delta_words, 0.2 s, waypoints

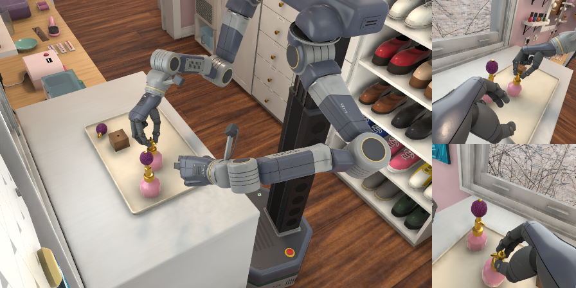R -168 827 845, 19 91 -37, -77 -10 -63, 10, tips 15 33 124, 24 59 126, 6 57 125, -10 43 56, -22 42 51. L -29 799 735, 1 70 71, 100 0 -2, 35, tips 15 -22 124, 23 -72 126, 6 -72 125, -10 -40 66, -21 -39 59. Base. Camera 936, 2 70 71, 100 -3 0

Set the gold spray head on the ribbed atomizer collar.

R right 0 open 3t500498500i500502500m500502500r500500500l500500500 L open 1t500500500i500500500r500500500l500500500
